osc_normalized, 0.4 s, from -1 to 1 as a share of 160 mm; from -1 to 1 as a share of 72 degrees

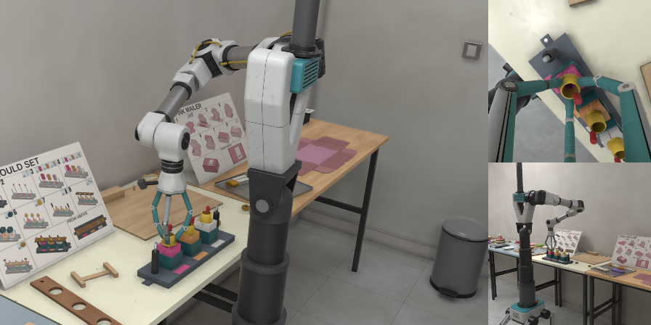R 307 -67 903, 0 0 -100, 29 -96 0, 26, tips 0 -18 198, 17 10 199, -17 10 199. Base. Camera -387 1265 1705, 32 -88 -35, -92 -38 9

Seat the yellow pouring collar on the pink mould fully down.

[-0.002, -0.001, -0.008, 0.000, 0.000, 0.000, 0.93, 0.000, -0.063, 0.026, 0.087, 0.055, 0.040, -0.093, 0.054, 0.040, 0.000, 0.000, 0.000]
